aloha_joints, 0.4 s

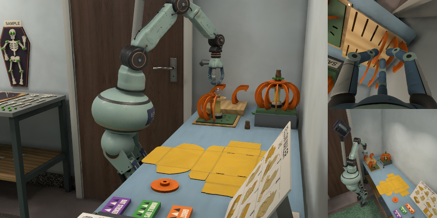R joints -40 31 95 -9 50 -35, 391 334 942, 0 -4 -100, 16 99 -4, 20, tips 0 -18 146, 16 9 146, -15 9 146. Torso joints 277. Base. Camera 447 -1857 1307, -16 96 -24, 99 17 -1
[-0.705, 0.548, 1.653, -0.150, 0.868, -0.614, 0.14, 0.000, -0.018, 0.146, 0.016, 0.009, 0.146, -0.015, 0.009, 0.146, 0.277, 0.000, 0.000, 0.000]

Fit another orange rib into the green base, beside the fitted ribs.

[-0.697, 0.594, 1.663, -0.147, 0.811, -0.617, 0.14, 0.000, -0.018, 0.146, 0.015, 0.009, 0.146, -0.015, 0.009, 0.146, 0.277, 0.000, 0.000, 0.000]
